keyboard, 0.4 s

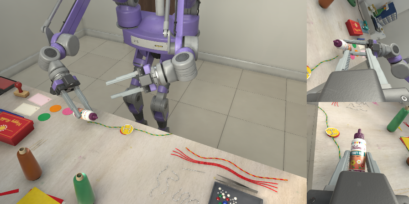R -232 531 621, 58 52 -63, -64 -19 -75, 34. L -125 435 623, -94 32 -6, -32 -86 41, 35. Camera 598, 1 61 79, 100 -1 0

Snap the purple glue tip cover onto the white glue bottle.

R> d2 f2 s44 i8 e12 j6 x10
